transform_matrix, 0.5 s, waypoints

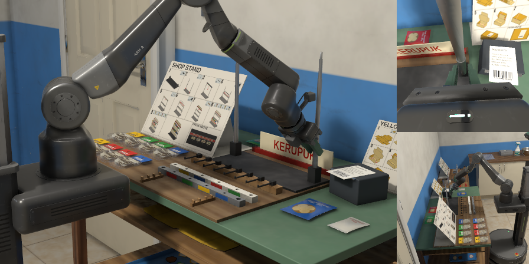R 700 -269 116, 70 1 -71, 1 -100 0, 23. Base. Camera -607 -1383 617, 60 76 -26, 78 -62 1
matrix: 0.712 0.013 0.702 0.700 0.012 -1.000 0.005 -0.269 0.702 0.005 -0.712 0.116; gripper: 0.023
base: 0.000 0.000 0.000

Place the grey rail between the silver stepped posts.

matrix: 0.749 -0.097 0.655 0.648 -0.126 -0.992 -0.003 -0.255 0.650 -0.080 -0.756 0.128; gripper: 0.034
